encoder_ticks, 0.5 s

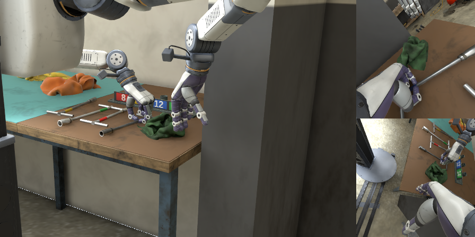R joints -15 102 -16 138 77 -47 -18, 286 -328 102, -13 -37 -92, 35 85 -39, 96, tips 15 -12 123, 21 106 124, 4 106 125, -13 107 122, -28 104 102. L joints 50 22 -73 85 76 -57 -40, 482 -33 -2, 0 0 -100, 2 100 0, 0, tips 18 -35 106, 19 -54 108, 7 -45 62, -10 -43 56, -22 -42 51. Torso joints 725. Camera -650 -815 439, 83 47 -29, 50 -87 3
1880,3209,1864,3623,2927,1515,1847,96,15,-12,123,21,106,124,4,106,125,-13,107,122,-28,104,102,2615,2299,1219,3021,2912,1403,1594,0,18,-35,106,19,-54,108,7,-45,62,-10,-43,56,-22,-42,51,725

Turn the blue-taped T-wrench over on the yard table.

1881,3210,1862,3623,2927,1516,1847,96,15,-12,123,21,106,124,4,106,125,-13,107,122,-28,104,102,2634,2307,1228,3061,2902,1381,1645,21,16,-21,106,16,-73,107,7,-44,69,-10,-43,60,-22,-42,54,725
